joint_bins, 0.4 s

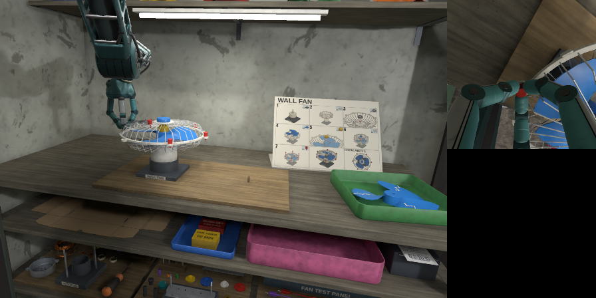R joints -64 37 64 36 -89 111, 254 487 166, 2 -3 -100, 72 -69 4, 8, tips 0 -12 151, 10 6 151, -11 6 151. Torso joints 835. Base. Camera 13 -514 370, 53 81 -27, 84 -54 5

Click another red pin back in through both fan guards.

128 128 133 128 124 131 48 128 128 128 127 128 126 128 128 128 128 128 128 128
